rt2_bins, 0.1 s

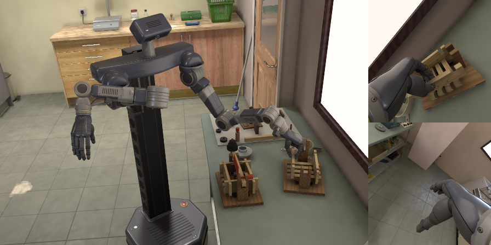R 323 -440 1150, 0 0 -100, 85 -53 0, 96, tips 15 -12 123, 21 106 124, 4 106 125, -13 107 122, -28 104 102. L 607 427 914, 1 2 -100, -71 -70 -2, 6, tips 14 -36 124, 23 -57 126, 6 -57 125, -10 -43 56, -22 -42 51. Base. Camera 1590 -725 1908, -76 44 -48, 53 85 -7

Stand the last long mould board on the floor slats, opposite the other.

0 128 128 128 128 128 128 0 128 128 128 128 128 128 128 128 128 128 128 128 128 128 128 128 128 128 128 128 128 255 128 128 128 128 128 128 128 128 128 128 128 128 128 128 128 128 128 128
